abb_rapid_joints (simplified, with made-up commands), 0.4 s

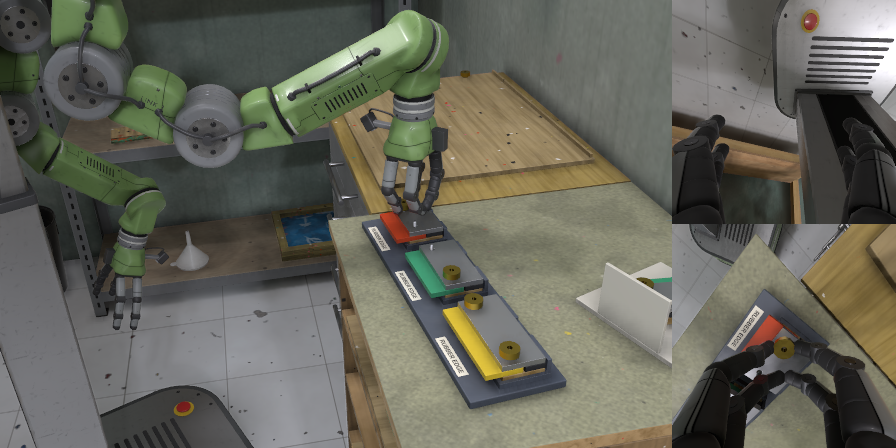R joints 26 -15 62 67 117 151 68, 437 -372 923, 0 0 -100, 92 39 0, 17, tips 19 -16 146, 18 17 146, -18 7 142, -18 -6 143. L joints -6 -21 -11 79 158 86 -110, 59 189 552, -42 0 -91, 0 -100 0, 126, tips 18 74 147, 18 -74 147, -18 -74 147, -18 74 147. Torso joints 747. Base. Camera -165 -1153 1465, 44 74 -50, 85 -53 -5
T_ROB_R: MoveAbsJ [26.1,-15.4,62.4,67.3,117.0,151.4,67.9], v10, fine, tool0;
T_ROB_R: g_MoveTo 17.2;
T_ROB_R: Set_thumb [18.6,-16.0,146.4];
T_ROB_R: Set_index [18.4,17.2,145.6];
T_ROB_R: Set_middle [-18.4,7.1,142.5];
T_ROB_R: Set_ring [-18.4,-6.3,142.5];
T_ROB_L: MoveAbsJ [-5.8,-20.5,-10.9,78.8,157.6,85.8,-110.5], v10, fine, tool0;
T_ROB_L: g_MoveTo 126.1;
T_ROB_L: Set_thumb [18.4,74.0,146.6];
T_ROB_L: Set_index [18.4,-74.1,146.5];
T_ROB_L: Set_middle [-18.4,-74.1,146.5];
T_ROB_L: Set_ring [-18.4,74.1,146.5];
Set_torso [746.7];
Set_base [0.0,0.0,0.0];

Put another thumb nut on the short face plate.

T_ROB_R: MoveAbsJ [26.2,-15.5,62.3,67.3,117.1,151.3,74.0], v10, fine, tool0;
T_ROB_R: g_MoveTo 2.7;
T_ROB_R: Set_thumb [18.6,-9.3,144.4];
T_ROB_R: Set_index [18.4,7.0,142.5];
T_ROB_R: Set_middle [-18.4,4.7,141.4];
T_ROB_R: Set_ring [-18.4,-4.3,141.4];
T_ROB_L: MoveAbsJ [-5.8,-20.4,-10.9,78.7,157.6,85.7,-110.4], v10, fine, tool0;
Set_base [0.1,0.0,0.0];
